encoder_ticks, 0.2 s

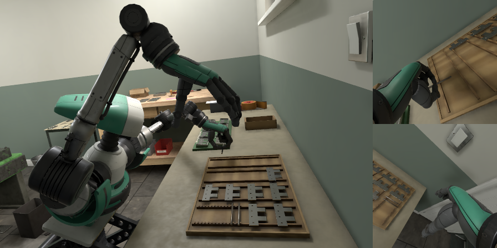R joints 161 49 -80 64 -91 109 -164, 554 -350 1174, -1 0 -100, 100 0 -1, 96, tips 15 -12 123, 21 106 124, 4 106 125, -13 107 122, -28 104 102. L joints 129 72 -80 129 73 -75 60, 548 189 906, 16 -12 -98, -99 3 -17, 0, tips 18 -38 106, 19 -53 108, 6 -44 64, -10 -41 58, -22 -41 52. Torso joints 60. Base. Camera 621 -866 1304, -19 95 -25, 98 17 -13
3877,2604,1137,2780,1009,3287,181,96,15,-12,123,21,106,124,4,106,125,-13,107,122,-28,104,102,3520,2867,1138,3521,2884,1189,2735,0,18,-38,106,19,-53,108,6,-44,64,-10,-41,58,-22,-41,52,60,0,0,2048

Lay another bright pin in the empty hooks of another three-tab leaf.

3877,2604,1137,2780,1008,3286,181,96,15,-12,123,21,106,124,4,106,125,-13,107,122,-28,104,102,3499,2971,1160,3502,2937,1229,2617,0,18,-41,105,20,-50,106,6,-45,64,-10,-42,58,-21,-40,53,60,0,0,2048
